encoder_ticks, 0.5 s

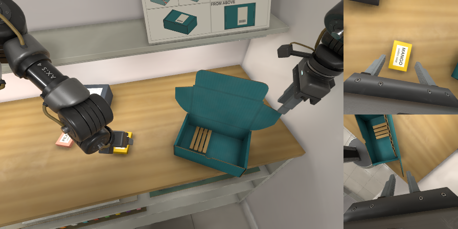R joints 121 15 -131 65 -65 47 -130, 646 -222 1090, -1 16 -99, 100 2 0, 31. L joints 109 22 -129 138 -71 -30 39, 449 244 912, 41 12 -91, 29 -96 0, 80. Torso joints 725. Base. Camera 226 -60 1471, 57 24 -79, 37 -93 -2
3423,2220,552,2786,1308,2579,564,31,3289,2303,579,3614,1243,1705,2486,80,725,0,0,2048

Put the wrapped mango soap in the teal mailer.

3422,2219,551,2783,1309,2580,563,31,3221,2331,573,3538,1269,1662,2393,80,726,0,0,2048
